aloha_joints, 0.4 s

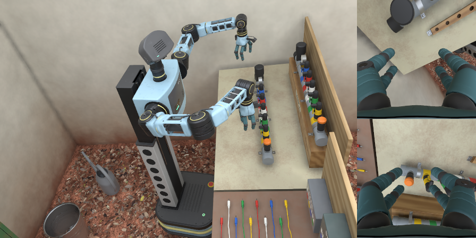R joints 107 20 -103 93 -74 83 139, 458 -28 264, 0 0 -100, -35 94 0, 48, tips 18 -32 131, 19 33 131, -19 32 131, -19 -32 131. L joints 78 98 -72 92 -89 96 -119, 360 574 263, 1 1 -100, -39 -92 -1, 74, tips 19 45 131, 19 -45 131, -19 -45 131, -19 45 131. Torso joints 731. Base. Camera 657 -1132 1380, -33 66 -67, 94 27 -20
[1.367, 1.713, -1.260, 1.603, -1.545, 1.672, -2.073, 0.66, 0.019, 0.045, 0.131, 0.019, -0.045, 0.131, -0.019, -0.045, 0.131, -0.019, 0.045, 0.131, 1.875, 0.350, -1.791, 1.616, -1.291, 1.449, 2.428, 0.43, 0.018, -0.032, 0.131, 0.019, 0.033, 0.131, -0.019, 0.032, 0.131, -0.019, -0.032, 0.131, 0.731, 0.000, 0.000, 0.000]

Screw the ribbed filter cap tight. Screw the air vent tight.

[1.365, 1.717, -1.261, 1.604, -1.542, 1.673, -2.074, 0.66, 0.019, 0.045, 0.131, 0.019, -0.045, 0.131, -0.019, -0.046, 0.131, -0.019, 0.045, 0.131, 1.875, 0.350, -1.789, 1.622, -1.287, 1.451, 2.431, 0.43, 0.018, -0.032, 0.131, 0.019, 0.033, 0.131, -0.019, 0.033, 0.131, -0.019, -0.032, 0.131, 0.731, 0.000, 0.000, 0.000]
